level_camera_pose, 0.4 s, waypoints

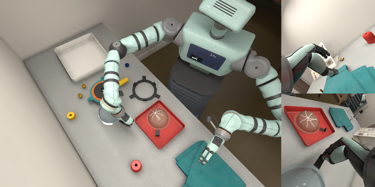R -67 865 306, -18 98 12, 80 22 -55, 0, tips 13 32 104, 18 43 105, 4 44 104. L 282 811 128, -33 83 -44, 50 55 67, 50, tips 13 -8 104, 18 -70 106, 3 -71 105. Base. Camera 979, 1 88 48, 100 -1 0
R483716327482598512580522445000t500500500i500500500m500500500 L571703282467583456550555567050t500500500i500500500m500500500 B500500500

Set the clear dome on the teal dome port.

R465715342490598517549519415000t507540472i498473482m500487493 L570703282467583456550555567050t500501501
